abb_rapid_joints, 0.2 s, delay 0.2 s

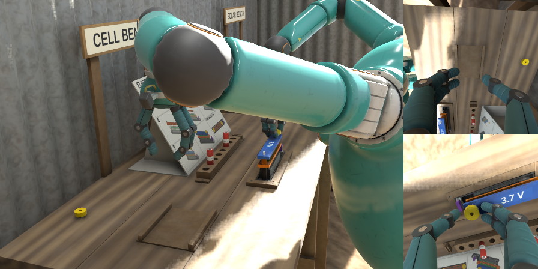R joints 130 67 -106 126 -74 68 168, 384 -146 947, 0 -1 -100, 0 100 -1, 37, tips 0 -28 145, 12 27 147, -12 27 147. L joints 115 102 -79 121 -68 93 61, 382 337 1042, 0 0 -100, 96 27 0, 41, tips 0 29 145, 12 -28 147, -12 -28 147. Torso joints 437. Base. Camera -141 905 1322, 58 -76 -31, -80 -59 -4
T_ROB_R: MoveAbsJ [130.4,67.3,-105.7,126.3,-74.1,67.6,168.0], vmax, fine, tool0;
T_ROB_R: g_MoveTo 37.5;
T_ROB_R: Set_thumb [0.0,-27.7,145.0];
T_ROB_R: Set_index [11.5,26.7,146.7];
T_ROB_R: Set_middle [-11.5,27.0,146.8];
T_ROB_L: MoveAbsJ [114.7,101.7,-79.0,121.3,-68.2,93.0,61.1], vmax, fine, tool0;
T_ROB_L: g_MoveTo 40.6;
T_ROB_L: Set_thumb [0.0,29.3,145.4];
T_ROB_L: Set_index [11.5,-28.4,146.7];
T_ROB_L: Set_middle [-11.5,-28.4,146.8];
Set_torso [436.7];
Set_base [0.0,0.0,0.0];

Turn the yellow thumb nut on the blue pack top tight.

T_ROB_R: MoveAbsJ [127.2,67.7,-101.8,126.0,-75.3,69.8,126.1], vmax, fine, tool0;
T_ROB_R: g_MoveTo 37.3;
T_ROB_R: Set_thumb [0.0,-28.0,145.9];
T_ROB_R: Set_index [11.5,26.6,147.0];
T_ROB_R: Set_middle [-11.5,27.0,146.9];
T_ROB_L: MoveAbsJ [114.5,101.6,-79.1,121.3,-68.3,92.9,61.1], vmax, fine, tool0;
T_ROB_L: g_MoveTo 40.7;
T_ROB_L: Set_thumb [0.0,28.7,145.3];
T_ROB_L: Set_index [11.5,-28.5,146.7];
T_ROB_L: Set_middle [-11.5,-28.5,146.8];
Set_base [-0.1,-0.1,0.0];
